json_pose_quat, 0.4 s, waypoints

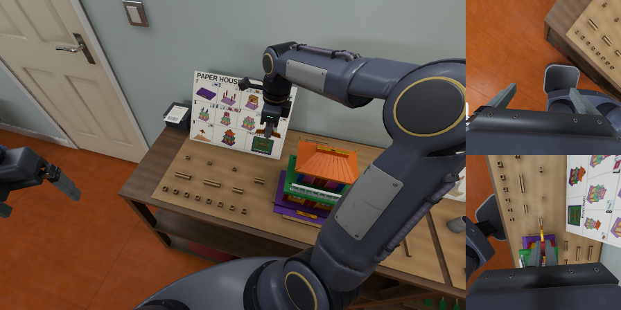R 453 -257 275, 0 0 -100, 84 -55 0, 7. L 324 278 362, 0 0 -100, 0 -100 0, 110. Base. Camera 45 -22 728, 60 -18 -78, -29 -96 0
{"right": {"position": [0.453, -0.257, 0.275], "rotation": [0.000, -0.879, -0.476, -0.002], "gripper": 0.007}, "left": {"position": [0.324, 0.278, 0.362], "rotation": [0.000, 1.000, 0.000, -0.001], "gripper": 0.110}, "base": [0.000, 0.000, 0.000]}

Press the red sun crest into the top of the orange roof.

{"right": {"position": [0.356, -0.379, 0.332], "rotation": [0.000, -0.879, -0.476, 0.000], "gripper": 0.000}, "left": {"rotation": [0.000, 1.000, 0.000, 0.000]}}
